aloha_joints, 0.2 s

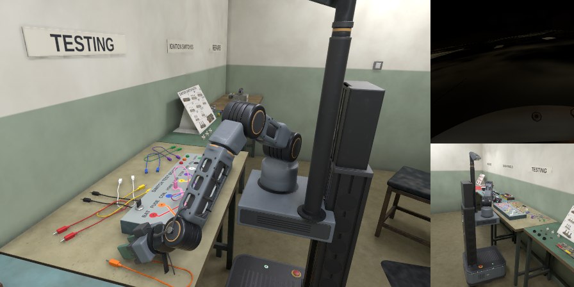R joints -68 55 85 -83 57 -46, 417 473 23, 87 -6 -49, 7 100 1, 29. Torso joints 434. Base. Camera 35 958 532, 27 -90 -34, -96 -29 2
[-1.190, 0.957, 1.485, -1.443, 0.989, -0.810, 0.31, 0.434, 0.000, 0.000, 0.000]

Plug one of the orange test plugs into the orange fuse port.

[-1.188, 0.957, 1.485, -1.444, 0.988, -0.810, 0.00, 0.434, 0.000, 0.000, 0.000]
